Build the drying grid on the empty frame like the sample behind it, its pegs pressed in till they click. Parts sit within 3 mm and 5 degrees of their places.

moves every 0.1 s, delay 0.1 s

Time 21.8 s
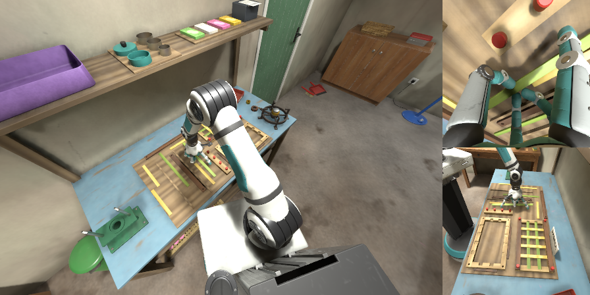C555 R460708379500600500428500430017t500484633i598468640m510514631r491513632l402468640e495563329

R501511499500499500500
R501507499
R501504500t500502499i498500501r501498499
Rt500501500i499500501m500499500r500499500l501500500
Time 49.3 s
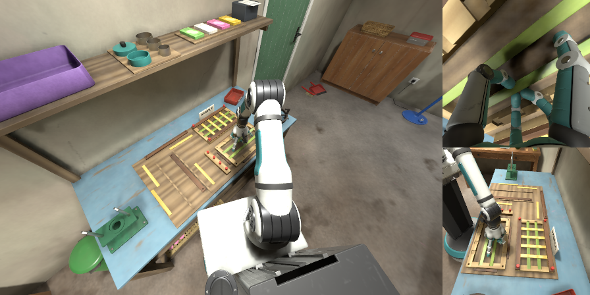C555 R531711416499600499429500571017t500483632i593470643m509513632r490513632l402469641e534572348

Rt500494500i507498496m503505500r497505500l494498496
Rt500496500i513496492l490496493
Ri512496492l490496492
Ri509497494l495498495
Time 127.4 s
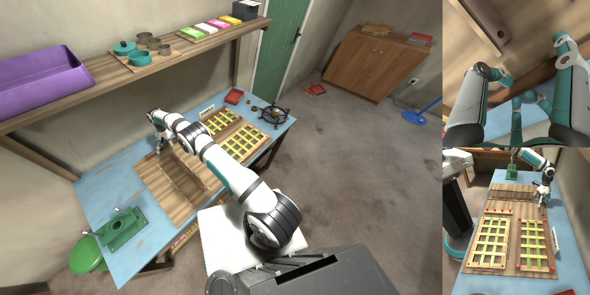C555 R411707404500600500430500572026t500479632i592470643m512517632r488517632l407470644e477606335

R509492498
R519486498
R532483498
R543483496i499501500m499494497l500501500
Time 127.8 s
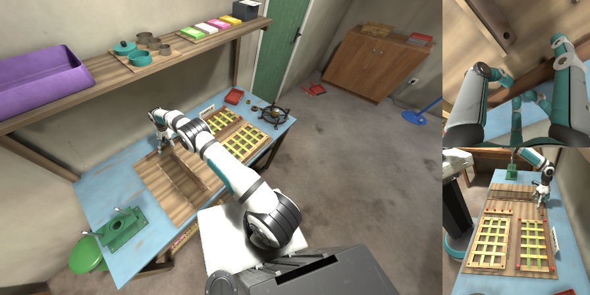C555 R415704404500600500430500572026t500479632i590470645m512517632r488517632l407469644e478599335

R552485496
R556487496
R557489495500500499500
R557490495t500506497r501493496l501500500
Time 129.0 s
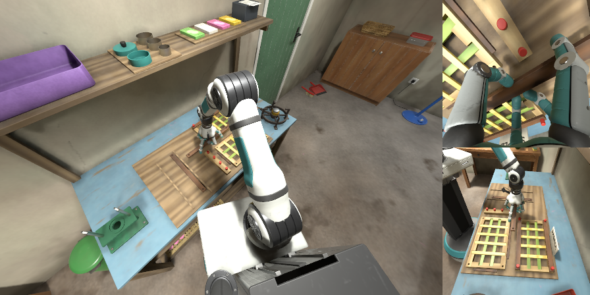C555 R483694399500600500430500572026t500479632i589471645m512517632r488517632l411471645e510558333

R557499496
R558500496
R558501496
R558503495
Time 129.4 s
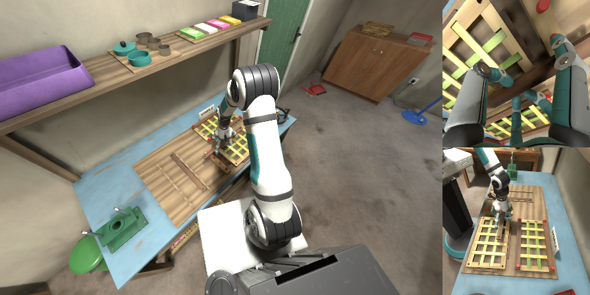C555 R507694398500600501430500571026t500479632i589471645m512517632r488517632l411471645e522553333

R557504495501500499500
R557505496
R554506496
R550509496
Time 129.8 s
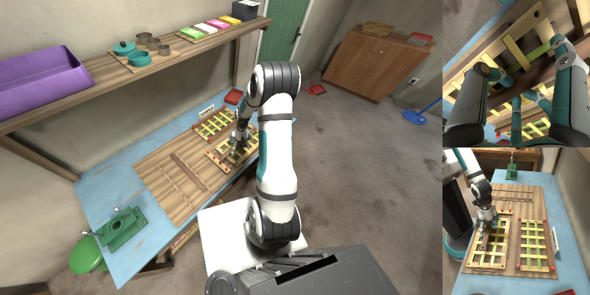C555 R531696396501600501430499571026t500479632i589471645m512517633r488517632l411471645e533552334

R542511496m501494497r500493496
R533513497
R520514498
R510514499
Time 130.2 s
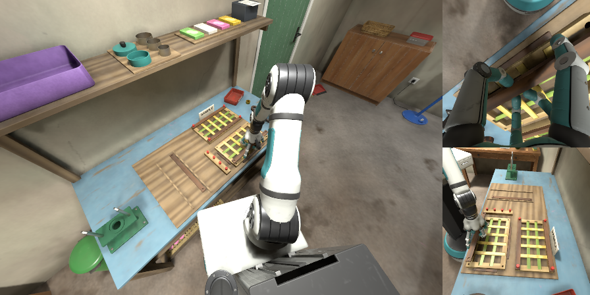C555 R548701395501600501430499571026t500479632i589471645m512517632r488517632l411471645e543555336

R504508499
R501502499
hold
hold
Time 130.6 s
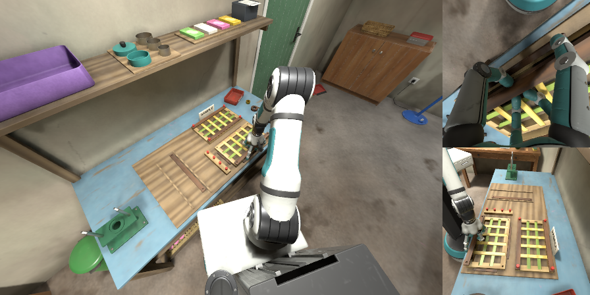C555 R551705395501600501430500571026t500479632i589471645m512517632r488517632l411471645e544557338

hold
hold
R500502500499501501500
R499506500498501503500
R499507500
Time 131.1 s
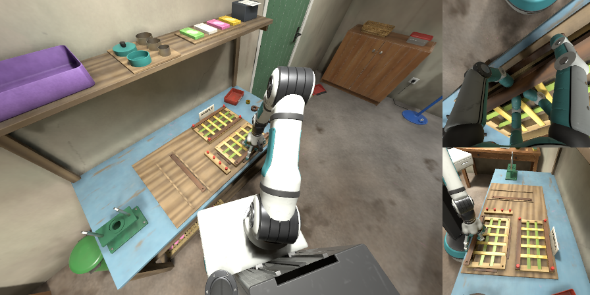C555 R551705395501600501430500572026t500479632i589471645m512517632r488517632l411471645e544558338

R500506499499500501500
R500504498
R501503499t500504497m500496497r500495497
Rt500502499m500498499r500498499
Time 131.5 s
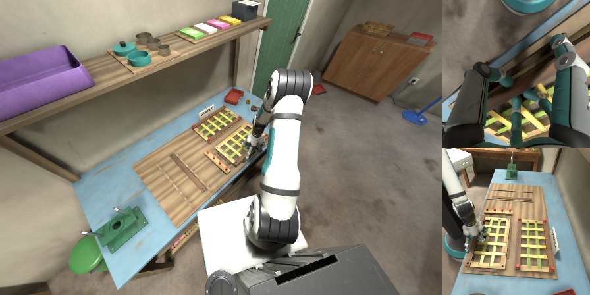C555 R551708395498600499431500572026t500479632i589471645m512517632r488517632l411471645e545560340

R500500499t500499500m500501500r500501500
R500500499m501501500
Rt500499500r499501500
Rt500499500m501501500r499501500
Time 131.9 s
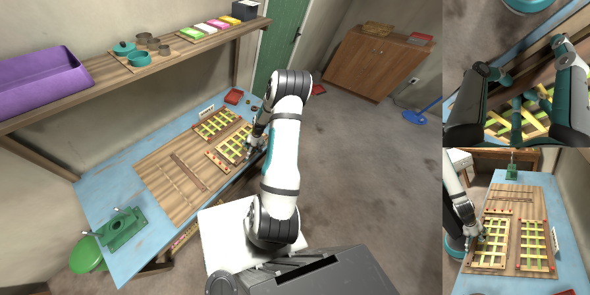C555 R551709395499600499431500572028t500477632i589471645m512518632r488518632l411471645e545561341

Rt500497500i502499499m502503500r497503500l499500499
Rt500496500m503503500r497503500l498500499
Rt500498500
hold
Rl499500500
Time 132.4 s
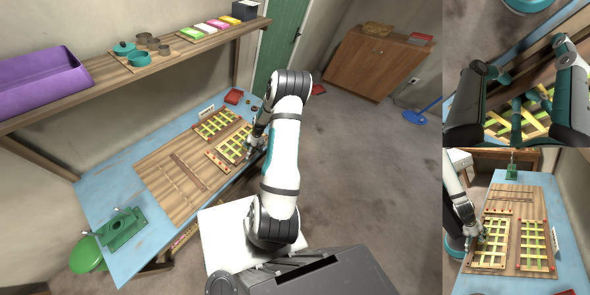C555 R551709395499600499431500572036t500474633i590471644m516521632r485521632l409471644e545561341

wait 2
R499490499
R496482497500502500500l501501501
R486478490499508498500i507498496m500501500l494498497
R474479482499515497500t500499500i514495492l487496492
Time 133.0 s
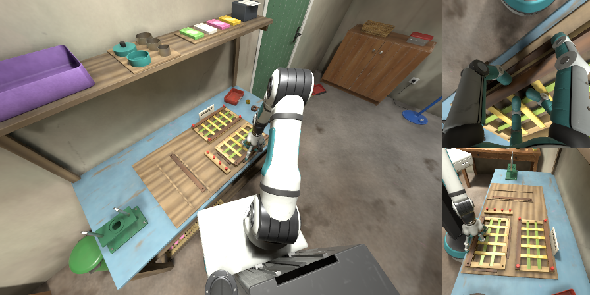C555 R550705395499600499431500573036t500474632i591471644m516521632r485521632l408471644e544558338

R461482476499521495500i514496491l487495492
R454486471499525494500i511497493r499501500l488496491
R451489469499527494500i509497493l491497492
R451491469500527494500i507498495l496499496
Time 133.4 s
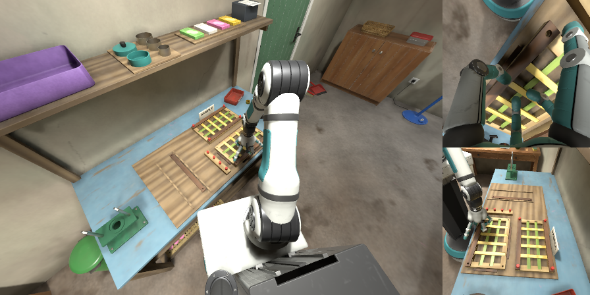C555 R536698386505600497455505589037t500473633i605466635m516522633r485521632l394466635e534550332

R452493469500528494500i505498496l497499497
R452494469501528493500
R451495469501528493500
R451496468502528493500
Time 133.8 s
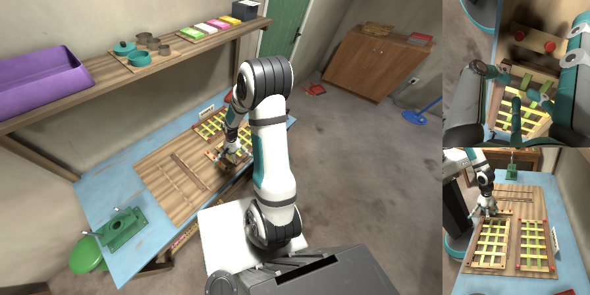C555 R515695373514599494494507600038t500473632i612464630m516522633r484522632l394466635e521546325

R452497468503528493500
R453498469503527493500
R457500472503525494500
R461502475503522495500
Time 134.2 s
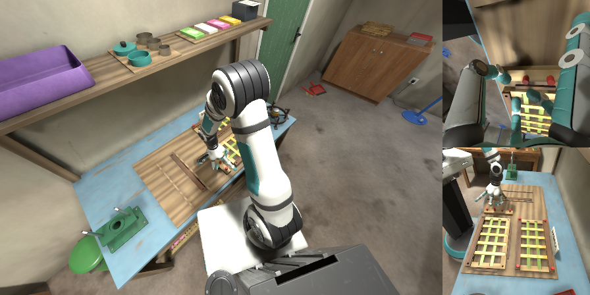C555 R495694359522597492533501594038t500473632i612464630m516522633r484522632l395466636e508546319

R468503479503518495500
R473504483502515496500
R480505486502512497500
R486506490502509498500
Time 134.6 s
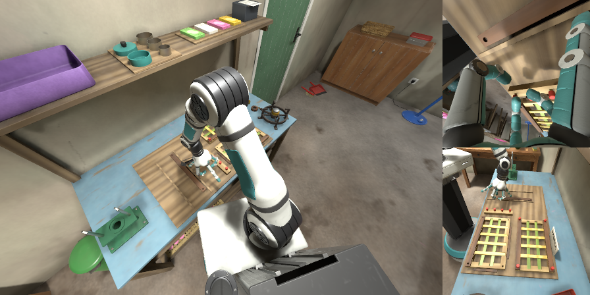C555 R480695350528596489558493581038t500473632i612464630m516522633r484522632l395466636e498549316

R494504494
hold
R501498500
hold
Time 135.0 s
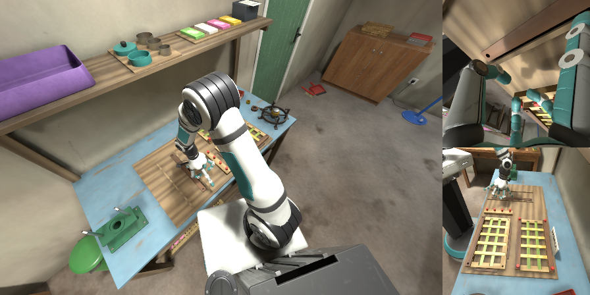C555 R476697348529595489564490576038t500473632i612464630m516522633r484522632l395466636e495551316

hold
hold
R501506499
R502513499
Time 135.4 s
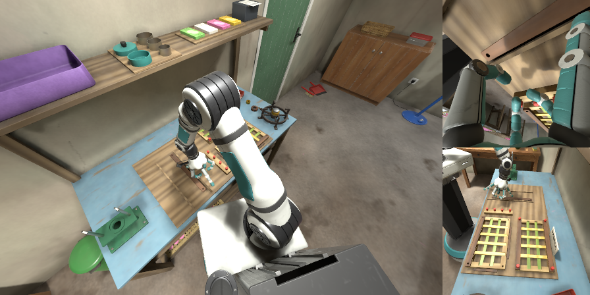C555 R476697348528595489564490576038t500473632i612464630m516522633r484522632l395466636e495550316

R502515499
R502513499
R501508497
R500505494
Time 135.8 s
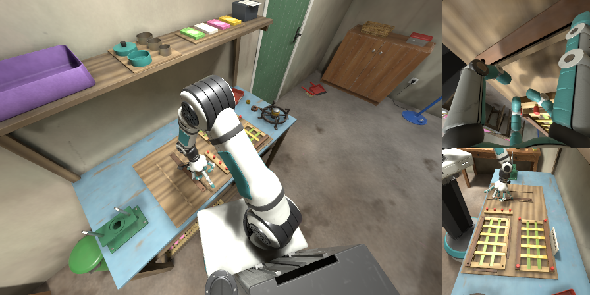C555 R476703347529595488564490576038t500473632i612464630m516522633r484522632l395466636e493554318

R498503489i499500501
R496502485
R495501485i498499501
R496501488499500499500
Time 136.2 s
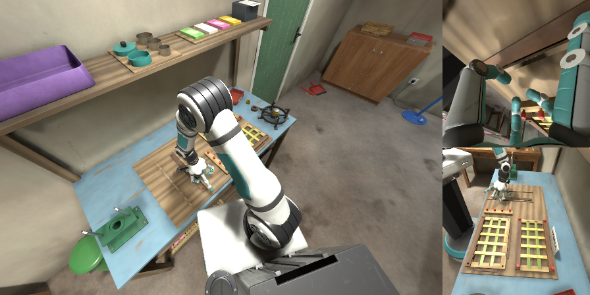C555 R474704343527596489564490576038t500473632i613465629m516522633r484522632l395466636e491554317

R498501492
Ri496498502
R502497497
R501493497i501495497
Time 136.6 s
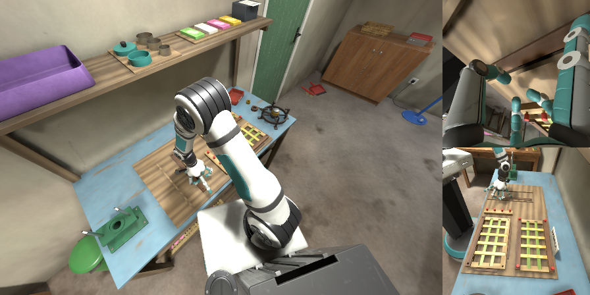C555 R473704341527596489565491576038t500473632i611466631m516522633r484522632l395466636e490554316

R494491500500500500500i503496495
R485490504502501504500i506498494
R474495508503502507500i505500496
R466501510504503510500i503501498
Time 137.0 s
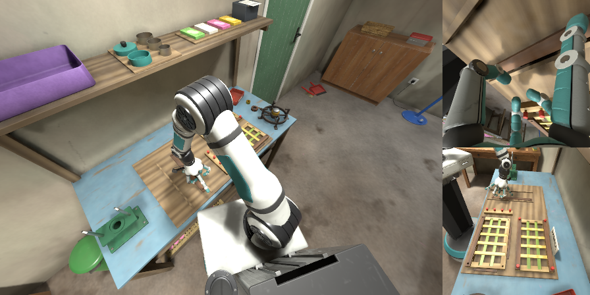C555 R469701342524597490566492575038t500473632i609463632m516522633r484522632l395466636e491552314

R462506512505504511500i503500497
R463506511506504511500i502500498
R468506509505503510500i502500498
R473505508504502508500i504499496
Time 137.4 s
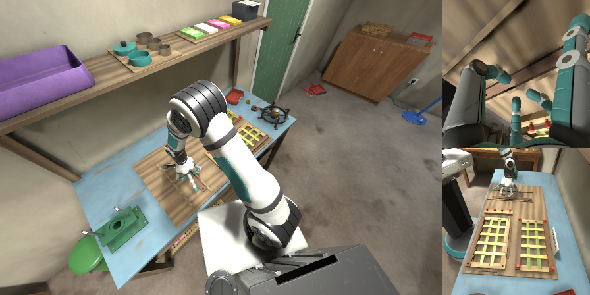C555 R452704347509600496570496571038t500473632i610464632m516522633r484522632l395466636e488554314

R480504506503502507500
R485504504502502505500
R493502502501501503500
hold
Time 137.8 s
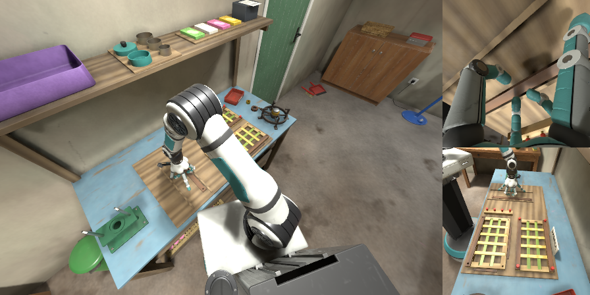C555 R444706350501600500573500569038t500473632i611464631m516522633r484522632l395466636e486557314

hold
hold
hold
R504503506500499500500
R508508511
